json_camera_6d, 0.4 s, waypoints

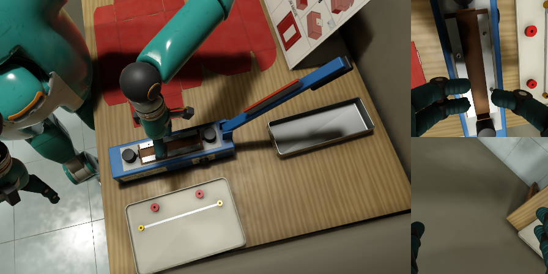R -335 146 543, -19 70 69, 54 -51 67, 126, tips 0 -75 146, 12 74 147, -12 74 147. L -100 10 756, 6 45 89, 5 89 -45, 21, tips 0 21 130, 12 -17 131, -12 -17 131. Base. Camera 829, -5 -34 -94
{"right": {"position": [-0.335, 0.146, 0.543], "rotation": [-0.820, -0.499, 0.280, 0.540, -0.512, 0.669], "gripper": 0.126, "thumb": [0.000, -0.075, 0.146], "index": [0.012, 0.074, 0.147], "middle": [-0.012, 0.074, 0.147]}, "left": {"position": [-0.100, 0.010, 0.756], "rotation": [0.997, -0.069, -0.031, 0.048, 0.890, -0.454], "gripper": 0.021, "thumb": [0.000, 0.021, 0.130], "index": [0.012, -0.017, 0.131], "middle": [-0.012, -0.017, 0.131]}, "base": [0.000, 0.000, 0.000]}

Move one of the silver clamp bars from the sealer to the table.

{"right": {"position": [-0.335, 0.146, 0.543], "rotation": [-0.820, -0.499, 0.280, 0.540, -0.511, 0.669], "gripper": 0.126, "thumb": [0.000, -0.075, 0.146], "index": [0.012, 0.074, 0.147], "middle": [-0.012, 0.074, 0.147]}, "left": {"position": [-0.093, -0.002, 0.781], "rotation": [0.970, -0.240, 0.037, 0.229, 0.854, -0.467], "gripper": 0.018, "thumb": [0.000, 0.018, 0.130], "index": [0.012, -0.017, 0.130], "middle": [-0.012, -0.017, 0.130]}, "base": [0.000, 0.000, 0.000]}
